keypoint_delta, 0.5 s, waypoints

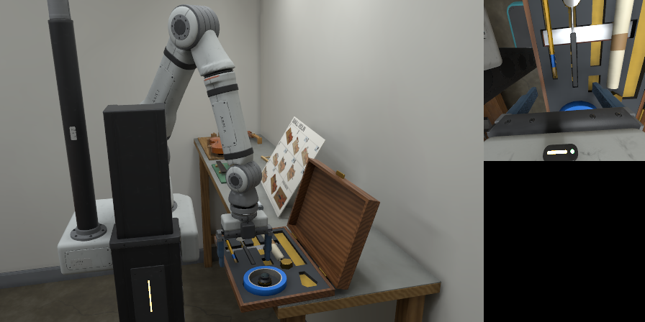R 0 545 939, 0 100 0, 97 0 23, 110. Base. Camera 582, 0 29 96, 100 1 0

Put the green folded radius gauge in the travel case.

R583353566557501501446499502 B500500500
